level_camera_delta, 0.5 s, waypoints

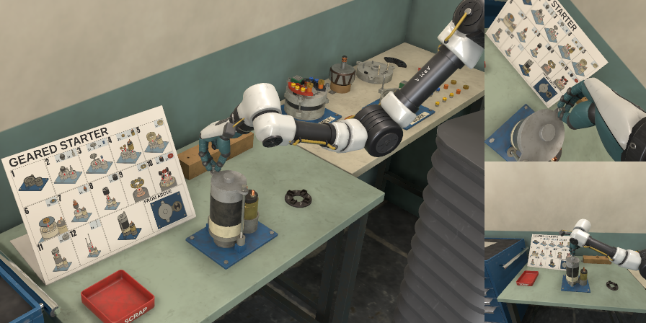R -20 901 1328, 0 100 0, -86 0 52, 1, tips 15 39 124, 24 56 125, 6 55 125, -10 41 57, -22 41 52. Base. Camera 1107, 3 56 83, 100 -5 0

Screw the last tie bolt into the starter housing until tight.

R498499498500606500499t501515495i498491497m499492496r500500500l500501499 B500500500
